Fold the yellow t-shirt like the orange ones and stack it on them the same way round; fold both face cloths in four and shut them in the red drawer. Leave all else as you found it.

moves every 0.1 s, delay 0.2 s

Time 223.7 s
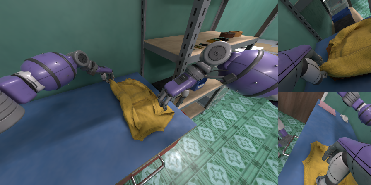C542 R535577313500600500403500476044t515517624i521576625m504577626r487577622e612549277 L456588371499600509436507424000t514449620i521439626m504446623r488447622e421539278 E486541

L517498503502507509500
L518499503503508509500
L517501502503509507500
L516503502503509507500
L514504501503508506500
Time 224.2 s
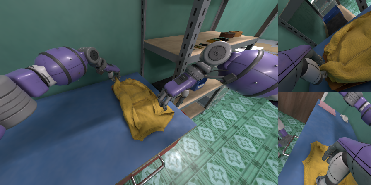C542 R535577313500600500403500476044t515517624i521576625m504577626r487577622e612549277 L465587373486598516424499435000t514449620i521439626m504446623r488447622e428537282 E486541

L512504500502506505500
L509504500501505503500
L505503500501503502500
L503502500
hold
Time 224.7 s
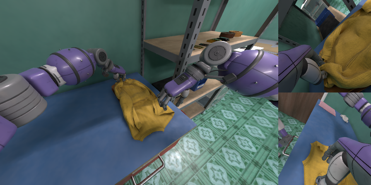C542 R535577313500600500403500476044t515517624i521576625m504577626r487577622e612549277 L470589374480596521418496442000t514449620i521439626m504446623r488447622e432538283 E486541

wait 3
L499500500t506475485i499525489m501507496
L498501501t505479488i499523490m500506497
L498502502499500500500t504487493i499519493m500504498r500499500
L498502502498501499500t502503501i500509497m500499500r500496500
L498502502498501499500t502517504i501501499m501493502r500492500
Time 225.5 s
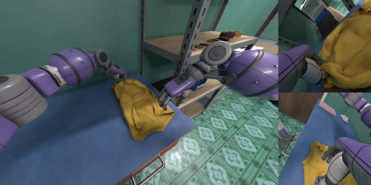C542 R535577313500600500403500476044t515517624i521576625m504577626r487577622e612549277 L469589374481596520419496442000t513449620i520439626m503446623r488447622e433538283 E486541

R499500500500499500500 L498501502498500499500t501517505i499502499m500495502r500495500
R498500500 L499500501498500499500t500522504i499495500m500490502r500492500
R497501500500499500500 L499500502498500499500t500509501i500497500m500497500r500497500
R495501500 Lt500507500i500493500m500493500r500493500
R494501500500499500500 L500499501499500499500t500499500i500498500m500499500r500498500
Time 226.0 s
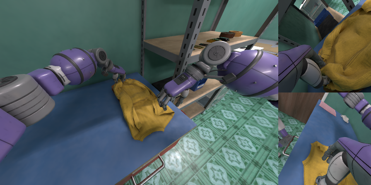C542 R535577313500600500403500474044t515517624i521576625m504577626r487577622e611549278 L468589375483597517418495443019t515471625i521437625m504437626r488437622e437539284 E486541

R493501500e497499504 L499493501499499499500t500505500i500494500m500494500r500493500
R493501500 L500486501t500502500i500498500m500498500r500498500
R492500499500499500500 L501479500499498500500t500507500i500493500m500493500r500493500
R491501499 L502477500498498500500t500501500i500498500m500498500r500499500
R489501500 L504480497496497500500t500505500i500495500m500495500r500495500
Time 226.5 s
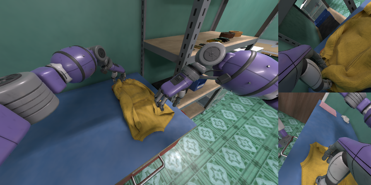C542 R531577313500600500404500473044t515517624i521576625m504577626r487577622e609550280 L468584375483598515419495442029t515476625i521431625m504431625r488430622e439536285 E486541

R489502500500499500500 L508485494494497500500t500502500i500498500m500499500r500498500
R488502500 L512489489492496501500t500504500i500496500m500496500r500496500
R487502500 L516491484492496501500t500502500i500499500m500498500r500498500e500489500
R485502499 L520493479493496501500t500503500i500497500m500497500r500497500e490489497
R485502499501499500500 L521494476493496500500i500498500
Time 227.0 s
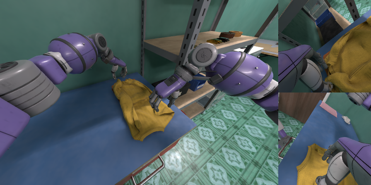C542 R525578313500600500404500472044t515517624i521576625m504577626r487577622e605553284 L473577371482598504422489438039t515480625i521426625m504426625r488426622e442530286 E486541

R486501500 L523495475493497500500t500502500m500498500
R488501500500499500500 L521497476494498500500i500499500r500499500
R491501500 L517499481496498500500
R492501500 L512500486497498500500
R496501500 L507500493
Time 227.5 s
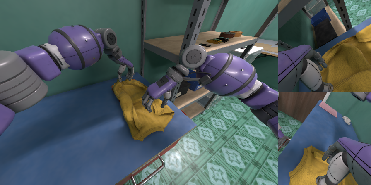C542 R518579313500600500404500470044t515517624i521576625m504577626r487577622e599555288 L484574358482598492426481435044t515482625i521424625m504423626r488423622e437527284 E486541

hold
hold
L500500500
hold
B500496500
B502489500
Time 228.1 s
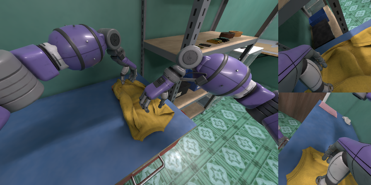C542 R517579313500600500404500471044t515517624i521576625m504577626r487577622e599555289 L486575356482598490427480435044t515483625i521423625m504423626r488423622e437526284 E486541

B503481500
B505475500
B505470500
B506468500
B506467501
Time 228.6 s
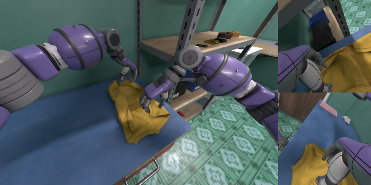C542 R517579313500600500404500471044t515517624i521576625m504577626r487577622e599555289 L486575356482598490427480435044t515483625i521423625m504423626r488423622e437527284 E486541

B506468501
B505471500
B504475500
B503481500
B502489500
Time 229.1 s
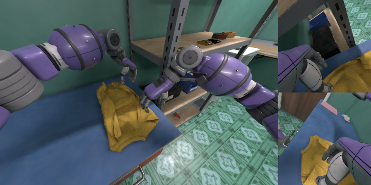C542 R517579313500600500404500470044t515517624i521576625m504577626r487577622e599555289 L486575356482598490427480435044t515483625i521423625m504423626r488423622e436526284 E486541

hold
hold
hold
hold
hold
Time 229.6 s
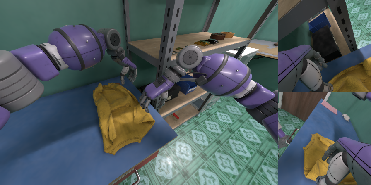C542 R517579313500600500404500471044t515517624i521576625m504577626r487577622e599555289 L486574356482598490427480435044t515483625i521423625m504423626r488423622e437526284 E486541

hold
hold
R499503501 L502503498m500501500
R498506502500500501500 L505506496500501499500t500499500i500502500m500502500r500502500
R496510504499499502500 L507511495500502498500t501495499
R495513505 L508515494501502498500t500497500m500502500r500502500
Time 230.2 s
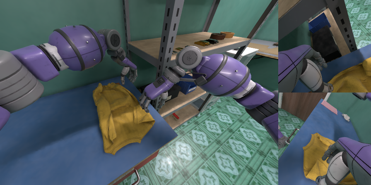C542 R516581313499600500405499470044t515517624i521576625m504577626r487577622e599556289 L487576355483598491426481436043t515482625i521424625m504425625r488424622e436527284 E486541

R494516505499499502500 L510519492501502498500t500496500i500502500r500502500
R495518505498498503500 L510521492501503497500t501490498i500506499m500504499r500503500
R496520504498498503500 L509523493500503497500t501500500i500501500m500501500r500503500
R498519503499499502500 L506523495500503498500t500494499i500504500m500503500r500503500
R499520501 L504524497501502498500t499503501i500500501
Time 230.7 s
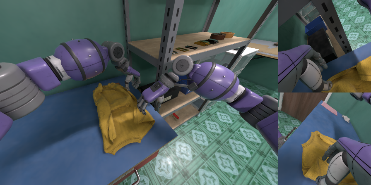C542 R514589316495600497405495468044t515517624i521576625m504577626r487577622e596561288 L492586351486599492422484439030t516474623i521429625m504428625r488427622e433534284 E486541

R500519500500500501500 L502523498t500498500i500502500
R500518500 L501523499t500503501i500499500e500510499
R500515500 L501520500i500501500e502507500
R500512500 L501515499i500500501
R500509500 L500510499t500502500i500501500
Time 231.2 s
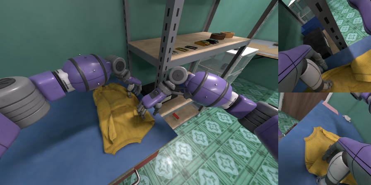C542 R513599316494600496406493468044t515517624i521576625m504577626r487577622e596564286 L493598350488599493421486440031t515476624i521430625m504430625r488429622e433540283 E486541

L499506500i500500499
hold
L500501500t500502500i500499500
hold
Rt500502500i500498500m500498500r500498500 Lt500500501i500501500m500501500r500501500
R500501500t500506500i500497500r500494500 L499502500t500496500r500505500
